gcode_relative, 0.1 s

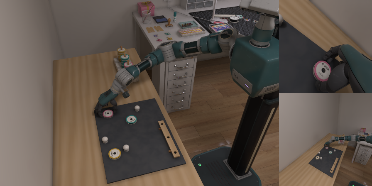R 683 -251 23, 1 1 -100, 100 -5 1, 59, tips 15 10 125, 24 84 125, 7 84 125, -10 40 66, -22 39 59. Base. Camera 825 700 948, -25 -72 -64, -94 34 -3

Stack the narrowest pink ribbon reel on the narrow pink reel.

G91 G1 X0.6 Y0.5 Z-0.4 A0.0 B0.0 C0.0 S60.0
